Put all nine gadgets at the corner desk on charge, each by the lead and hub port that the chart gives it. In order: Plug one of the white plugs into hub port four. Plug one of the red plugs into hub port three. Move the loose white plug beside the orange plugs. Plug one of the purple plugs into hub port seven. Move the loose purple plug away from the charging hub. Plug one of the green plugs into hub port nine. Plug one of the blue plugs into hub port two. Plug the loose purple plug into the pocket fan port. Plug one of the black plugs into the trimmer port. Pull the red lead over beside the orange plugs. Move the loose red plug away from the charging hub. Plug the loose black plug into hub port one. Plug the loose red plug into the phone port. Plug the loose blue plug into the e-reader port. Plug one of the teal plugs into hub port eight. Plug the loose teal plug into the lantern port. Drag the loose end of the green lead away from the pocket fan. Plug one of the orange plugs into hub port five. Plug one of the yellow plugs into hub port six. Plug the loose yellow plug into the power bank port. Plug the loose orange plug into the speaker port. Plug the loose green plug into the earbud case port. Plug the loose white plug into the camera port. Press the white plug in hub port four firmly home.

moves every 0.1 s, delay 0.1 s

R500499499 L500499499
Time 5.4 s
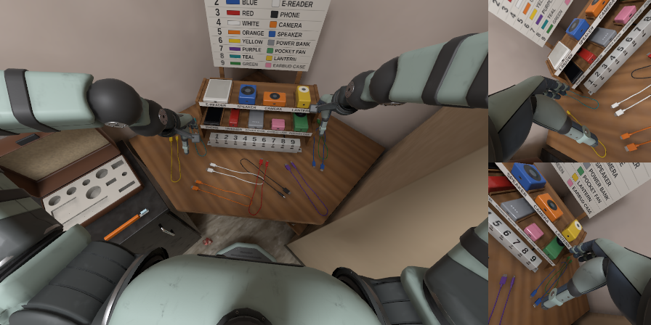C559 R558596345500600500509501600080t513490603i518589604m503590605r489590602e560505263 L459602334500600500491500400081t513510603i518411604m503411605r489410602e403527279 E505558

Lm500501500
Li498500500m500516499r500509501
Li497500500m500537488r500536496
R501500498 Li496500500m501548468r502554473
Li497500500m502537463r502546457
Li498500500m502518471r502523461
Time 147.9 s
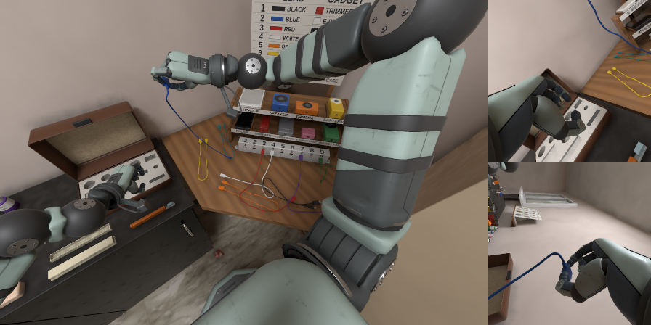C552 R454548342417548528445432451006t514525591i515550592m506538552r491536547e544512303 L422610319505591541524539411011t514478591i514444592m506464562r491466555e386590225 E465551

R495497482503492498500
R498498489502495499500
hold
hold
hold
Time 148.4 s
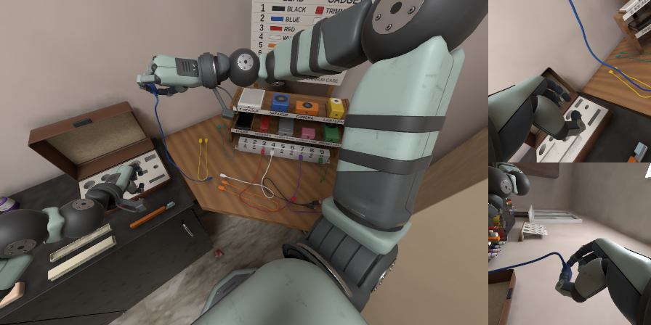C552 R451547334415549521449437442006t514525591i515550592m506538552r491536547e544511303 L422610318505591541525538411011t514478591i514444592m506464562r491466555e385590225 E465552

hold
hold
hold
R502499500
hold
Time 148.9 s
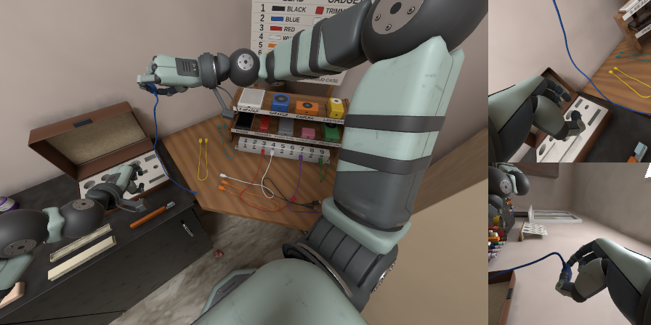C552 R451547334415549521449436442006t514525591i515550592m506538552r491536547e544511303 L422610319505591541525538411011t514478591i514444592m506464562r491466555e385590225 E465552

hold
hold
hold
hold
hold
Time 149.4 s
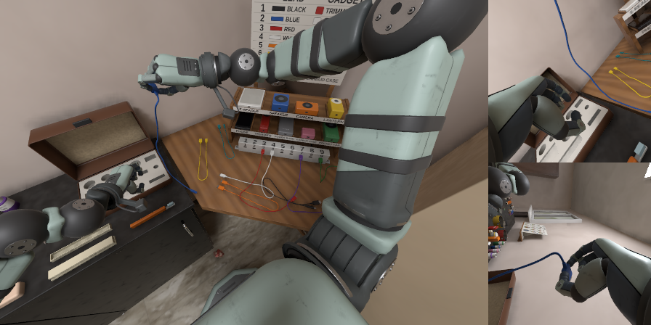C552 R451547334415549521449436442006t514525591i515550592m506538552r491536547e545512303 L422610319505591541525538411011t514478591i514444592m506464562r491466555e385590225 E465552

hold
Re508504505
Re520508510
R501500499e526513513
Re526515515
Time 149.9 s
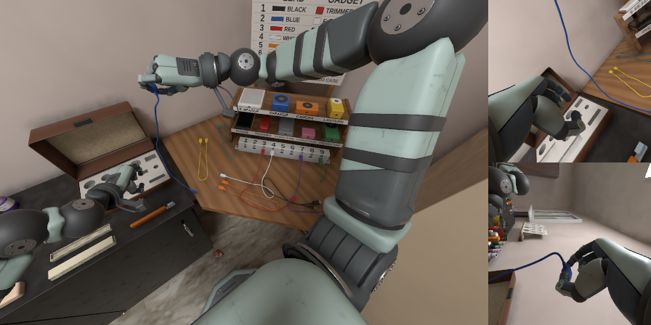C552 R451547334415549521449437442006t514525591i515550592m506538552r491536547e549513305 L422610319505591541525538411011t514478591i514444592m506464562r491466555e386590225 E465552

Re525517515
Re523519515
Re521521515
Re519522515
Re516522515
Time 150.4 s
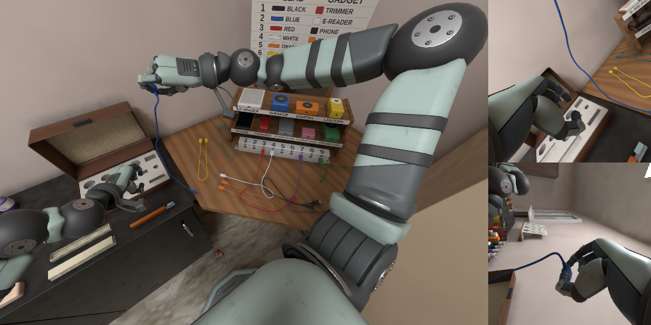C552 R451547334415549521449437442006t514525591i515550592m506538552r491536547e562522312 L422610318505591541525538411011t514478591i514444592m506464562r491466555e385590225 E465552

Re514522514
R500500498e511523514
Re509523513
Re507523512
Re505522512
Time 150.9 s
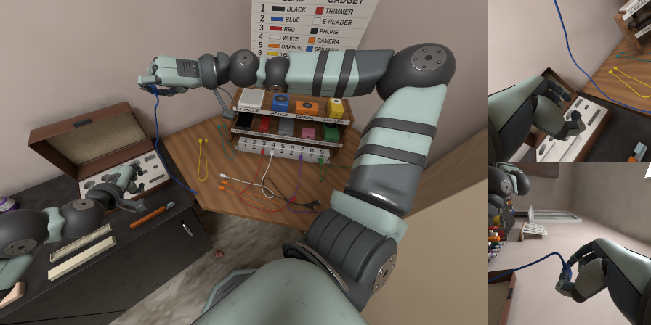C552 R451548334415549521449437442006t514525591i515550592m506538552r491536547e569534319 L422610318505591541525538411011t514478591i514444592m506464562r491466555e385590224 E465552

Re504521511
Re502520510
Re500520510
R500499498e499520510
Re498518509
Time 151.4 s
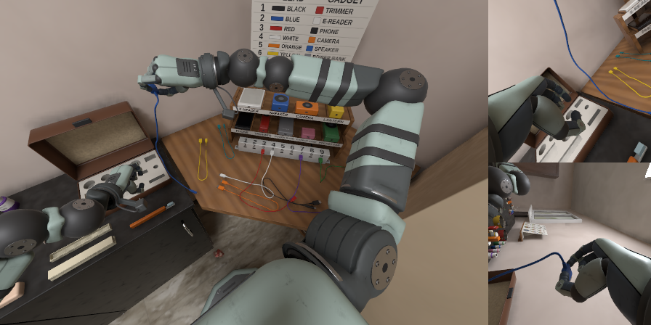C552 R451547334415549521449437442006t514525591i515550592m506538552r491536547e572545324 L422610318505591541525538411011t514478591i514444592m506464562r491466555e385590225 E465552

R502496497500498500500
R504491496499496500500
R507487496499493499500
R511484497498491499500
R517483499498489499500
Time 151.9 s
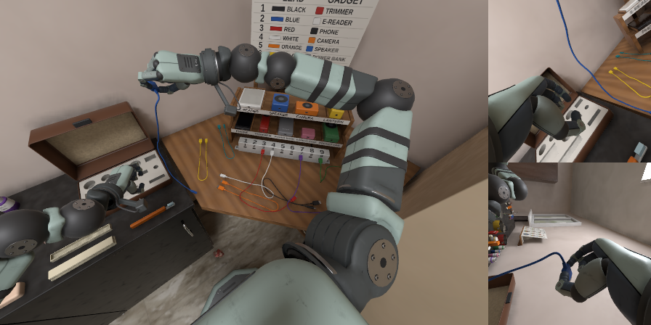C552 R453545334414549516452436439006t514525591i515550592m506538552r491536547e572549326 L422611318505591541525538411011t514478591i514444592m506464562r491466555e385590224 E465552

R522484502499489498500
R528489505500490497500
R533495508500492497500
R538499513500494497500
R542499516501496496500
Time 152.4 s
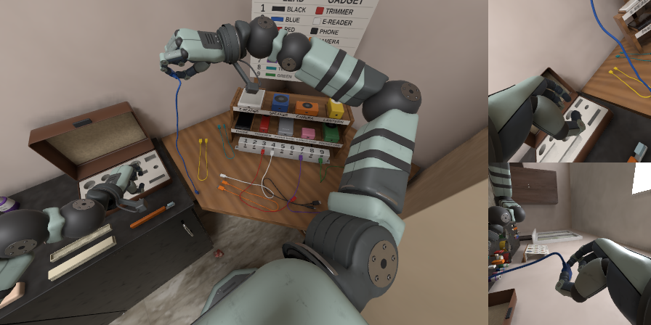C552 R465539335415553500461437433006t514525591i515550592m506538552r491536547e576550325 L422611318505591541525538411011t514478591i514444592m506464562r491466555e385590224 E465552

R548499520501498495500
R553499522501500495500t502508496i502492495
R555499523501502494500t502510496i502490495
R555499523501503494500t502512495i502489494
R553499521500505495500t501513494i502488493
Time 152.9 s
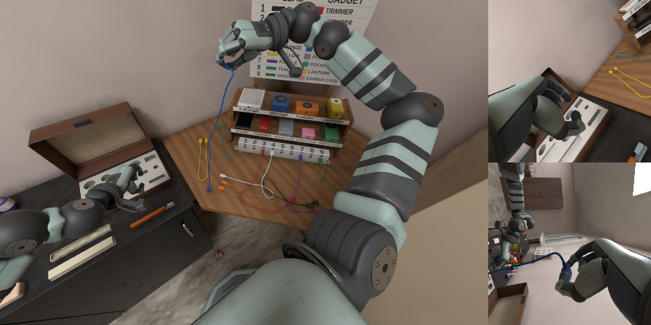C552 R491539347420560499458441431006t515525591i515550592m506538552r491536547e585553319 L422611318505591541525538411011t514478591i514444592m506464562r491466555e385590224 E465552

R549499518499506495500t501515493i503487492
R544499515499506495500t501516491i503485490
R539499512499505495500e502486493
R533499509498505496500
R528499507498505497500
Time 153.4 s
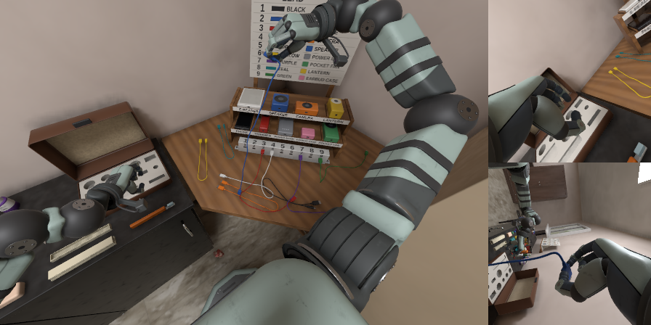C552 R516540357425566505447444436005t515526591i516550592m506538552r491536547e590549313 L422610318505591541525538411011t514478591i514444592m506464562r491466555e385590224 E465551

R523499505499504497500t501515493i502486491e495484495
R519499503499503498500t501510495i501490494e490481499
R512498501499502498500t501508496i501492495e490484500
R506498500t501510495i501490494e494490500
R503499499500501499500t501508497i502493496e496495500
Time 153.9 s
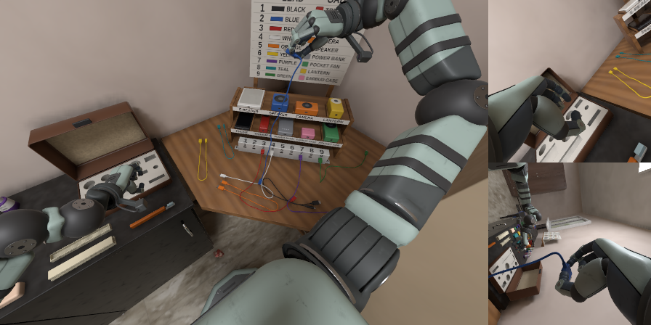C552 R528540361428569508441444442006t515525591i515550592m506538552r491536547e589542310 L422610319505591541525538411011t514478591i514444592m506464562r491466555e385590224 E465551

hold
R500499498
Ri501493496
hold
hold
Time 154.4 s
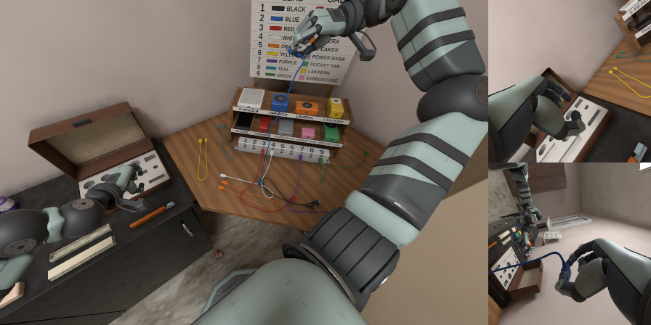C552 R529539361428569508440445442006t515525591i516550592m506538552r491536547e588541310 L422610319505591541525538411011t514478591i514444592m506464562r491466555e385590224 E465552

hold
R499500497
hold
hold
hold
